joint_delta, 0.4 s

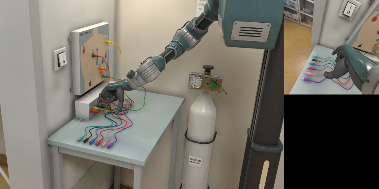R joints 30 45 -75 109 -10 -64 110, 493 -105 134, 27 23 -93, 91 -37 17, 48, tips 15 4 124, 15 90 125, 6 44 74, -10 40 66, -21 39 59. Torso joints 902. Base. Camera 222 1074 656, 11 -93 -36, -99 -13 4

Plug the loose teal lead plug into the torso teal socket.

R632425446279681742347501t500500500i500500500m500500500r500500500l500500500 B500500500
